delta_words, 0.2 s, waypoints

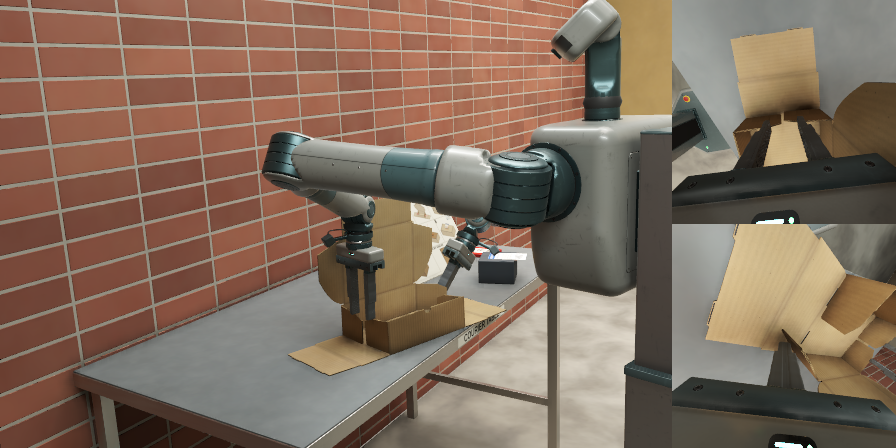R 249 595 1816, -53 81 -27, -42 -52 -75, 0. L 31 536 1567, -1 100 1, -61 -1 79, 49. Base. Camera 624, -1 20 98, 100 6 0

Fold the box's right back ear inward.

R left 12 near 57 tipnear 2 cw 12 tipleft 4 L right 1 down 18 near 1 tipnear 1 tipright 1 open 2 B500500500
